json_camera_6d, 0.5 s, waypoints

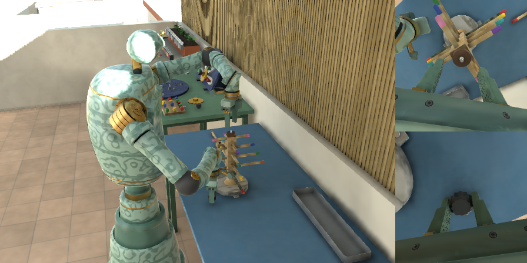R 65 298 1718, 2 91 42, -10 42 -90, 34. L 150 -41 1711, 2 90 43, 52 -38 76, 58. Base. Camera 1058, -3 -90 -44
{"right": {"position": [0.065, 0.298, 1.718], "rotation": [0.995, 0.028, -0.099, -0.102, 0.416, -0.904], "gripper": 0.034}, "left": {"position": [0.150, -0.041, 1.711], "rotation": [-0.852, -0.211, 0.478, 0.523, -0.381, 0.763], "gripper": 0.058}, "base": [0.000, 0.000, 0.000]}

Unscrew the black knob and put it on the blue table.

{"right": {"position": [0.066, 0.315, 1.726], "rotation": [0.994, 0.034, -0.105, -0.110, 0.415, -0.903], "gripper": 0.056}, "left": {"position": [0.151, 0.003, 1.734], "rotation": [-0.852, -0.210, 0.479, 0.522, -0.387, 0.760], "gripper": 0.058}, "base": [0.000, 0.000, 0.000]}
